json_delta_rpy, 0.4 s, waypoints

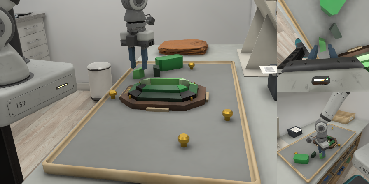R 308 361 62, 0 0 -100, 100 -2 0, 36. Camera 832 -497 340, -50 79 -35, 86 51 -7

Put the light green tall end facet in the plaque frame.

{"arm": {"position": {"x": -0.5, "y": -0.3, "z": -10.4}, "rotation": {"roll": 0.2, "pitch": -0.1, "yaw": -0.3}}}
